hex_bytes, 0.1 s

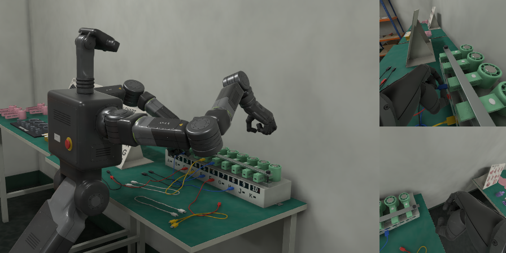R 256 455 1691, -5 96 29, 98 11 -18, 11, tips 17 29 106, 18 66 107, 6 43 74, -10 41 66, -22 39 60. L -15 678 2141, 36 85 38, 68 3 -73, 5, tips 17 -33 106, 18 -61 107, 6 -45 70, -10 -40 62, -21 -40 55. Base. Camera 776, 0 25 97, 100 -1 0

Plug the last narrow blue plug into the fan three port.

800800800800800800E278008008008008008008008008008008008008008008007C77FE7E57C3756830D94800800800800800800800800800800800800800800800800800800
